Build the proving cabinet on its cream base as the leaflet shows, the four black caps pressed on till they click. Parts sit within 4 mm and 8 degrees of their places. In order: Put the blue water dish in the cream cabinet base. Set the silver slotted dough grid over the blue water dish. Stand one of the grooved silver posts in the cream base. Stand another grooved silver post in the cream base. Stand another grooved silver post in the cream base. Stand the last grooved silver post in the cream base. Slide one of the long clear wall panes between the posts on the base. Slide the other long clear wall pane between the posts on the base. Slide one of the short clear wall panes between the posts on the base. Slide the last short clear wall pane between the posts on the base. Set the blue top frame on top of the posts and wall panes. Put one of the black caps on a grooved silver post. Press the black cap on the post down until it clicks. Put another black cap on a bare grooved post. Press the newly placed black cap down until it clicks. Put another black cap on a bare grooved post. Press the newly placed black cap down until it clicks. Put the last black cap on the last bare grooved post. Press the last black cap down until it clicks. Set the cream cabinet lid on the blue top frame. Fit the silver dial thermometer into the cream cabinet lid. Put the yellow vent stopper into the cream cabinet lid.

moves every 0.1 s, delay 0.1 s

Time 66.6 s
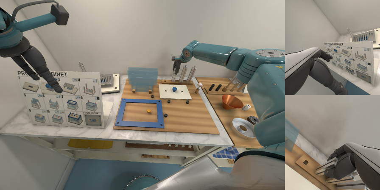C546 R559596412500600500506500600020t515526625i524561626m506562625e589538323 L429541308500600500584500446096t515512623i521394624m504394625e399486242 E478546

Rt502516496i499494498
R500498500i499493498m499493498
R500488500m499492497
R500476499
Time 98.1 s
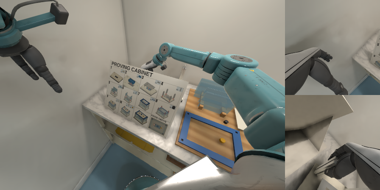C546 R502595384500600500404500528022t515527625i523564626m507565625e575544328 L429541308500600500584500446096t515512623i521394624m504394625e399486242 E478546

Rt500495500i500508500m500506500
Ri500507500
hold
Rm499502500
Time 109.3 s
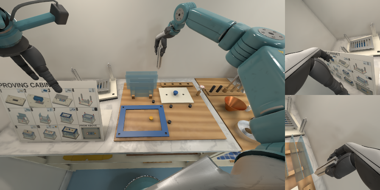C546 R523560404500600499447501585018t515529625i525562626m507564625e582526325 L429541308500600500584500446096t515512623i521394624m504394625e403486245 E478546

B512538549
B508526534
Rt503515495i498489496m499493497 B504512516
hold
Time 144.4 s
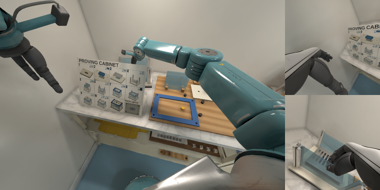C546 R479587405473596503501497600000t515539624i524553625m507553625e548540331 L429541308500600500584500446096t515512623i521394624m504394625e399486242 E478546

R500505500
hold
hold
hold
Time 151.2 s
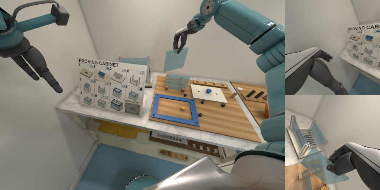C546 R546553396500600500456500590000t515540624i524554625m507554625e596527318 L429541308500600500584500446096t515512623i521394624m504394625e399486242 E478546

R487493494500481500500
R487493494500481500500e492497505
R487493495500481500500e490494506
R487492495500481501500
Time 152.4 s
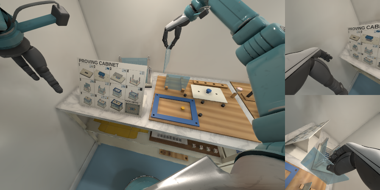C546 R532545390500600500407500536000t515540624i524554625m507554625e582524324 L429541308500600500584500446096t515512623i521394624m504394625e399486242 E478546

hold
hold
hold
B504500504
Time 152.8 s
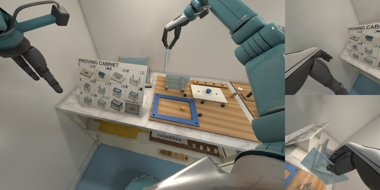C546 R532545390500600500406500535000t515540624i524554625m507554625e581524325 L429541308500600500584500446096t515512623i521394624m504394625e399486242 E478546

B514500516
B528500533
B542500549
B552501560
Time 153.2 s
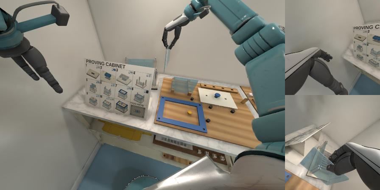C546 R532545390499600500406499535000t515540624i524554625m507554625e584524322 L429541308499600500584501446096t515512623i521394624m504394625e400486243 E478546

B556502565
B555502564
B550501558
Ri498494497m499491495 B541501548
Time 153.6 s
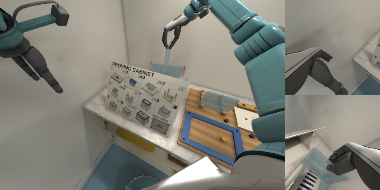C546 R532545390500600500406500535000t515540624i524554625m507554625e585524320 L429541308500600500584500446096t515512623i521394624m504394625e401486242 E478546

R502499499 B528501533
B513500516
hold
hold
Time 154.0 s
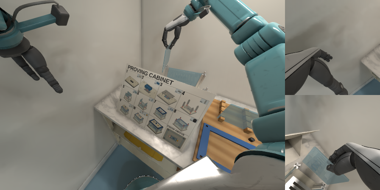C546 R532545390500600499406500535000t516540624i524554625m507553625e581524324 L429541308500600500584500446096t515512623i521394624m504394625e400486242 E478546

hold
hold
hold
hold
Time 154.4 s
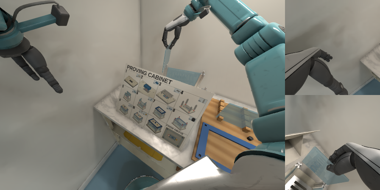C546 R532545390500600500406500535000t516540624i524554625m507553625e581524325 L429541308500600500584500446096t515512623i521394624m504394625e399486242 E478546

R501510500
R500521502
R500524503
R500518502
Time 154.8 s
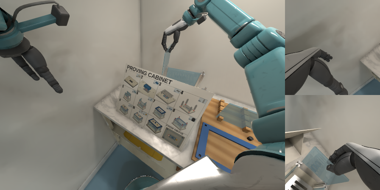C546 R532551391500600500406500535000t516540624i524554625m507553625e582527325 L429541308500600500584500446096t515512623i521394624m504394625e399486242 E478546

R500510500
R500503500
hold
hold
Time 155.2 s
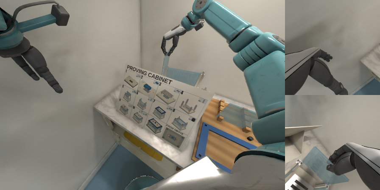C546 R532555391500600500406500535000t516540624i524554625m507553625e583529325 L429541308500600500584500446096t515512623i521394624m504394625e399486242 E478546

R500500500501497500500
R500502500502494501500
R500503500502495501500
R501503500t501514495i499494498
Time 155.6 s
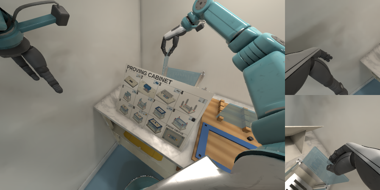C546 R532555391499600502405498530000t516540624i524554625m507553625e583530325 L429541308500600500584500446096t515512623i521394624m504394625e399486242 E478546

hold
hold
hold
R500501500499500501500
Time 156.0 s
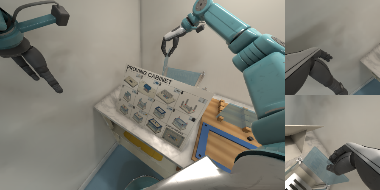C546 R532556391499600502404498529000t516540624i524554625m507553625e584530325 L429541308500600500584500446096t515512623i521394624m504394625e399486242 E478546

R500502500498499501500
R500503500
R499503499
R500505499
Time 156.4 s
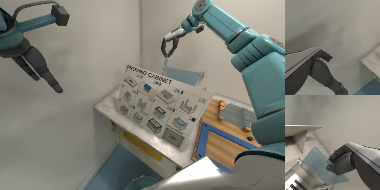C546 R532557391498600500404498528000t516540624i524554625m507553625e583530325 L429541308500600500584500446096t515512623i521394624m504394625e399486242 E478546

R500507500
R500508500
R500509500
hold
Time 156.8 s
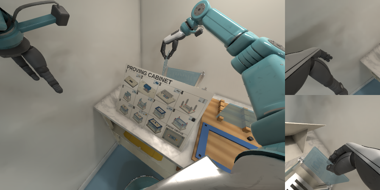C546 R532560391498600500404498528000t516540624i524554625m507553625e584532325 L429541308500600500584500446096t515512623i521394624m504394625e399486242 E478546

R500502500
hold
hold
R500509500
R500521500
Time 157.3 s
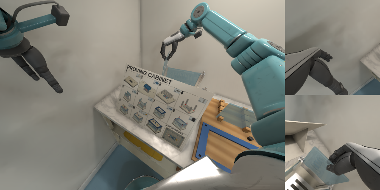C546 R532561391498600500404498528000t516540624i524554625m507553625e584533325 L429541308500600500584500446096t515512623i521394624m504394625e399486242 E478546

R501532500
R501537500e508513496
R500537500
R500532500
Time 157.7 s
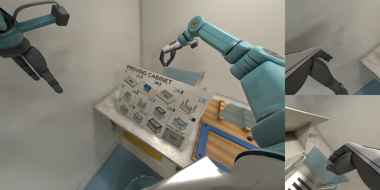C546 R532573391498600500404498528000t516540624i524554625m507553625e587538324 L429541308500600500584500446096t515512623i521394624m504394625e399486242 E478546

R500527500
R500521500
R500514500
R500510500
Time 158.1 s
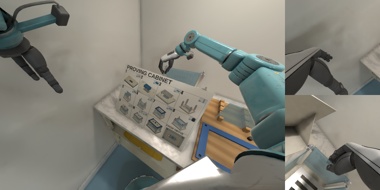C546 R532585391498600500404498528000t516540624i524554625m507553625e587543323 L429541308500600500584500446096t515512623i521394624m504394625e399486242 E478546

R500509500
R500508500
hold
R500501500
